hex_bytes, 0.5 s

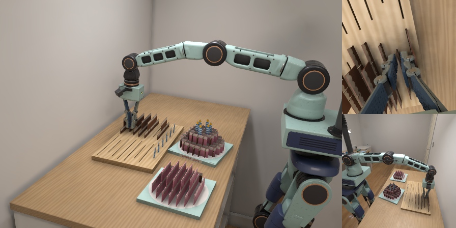R -141 613 1374, 0 100 0, -95 0 31, 10. Base. Camera 669, 2 37 93, 100 -6 0

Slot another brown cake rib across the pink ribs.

7FD803811800800800FFF800800800
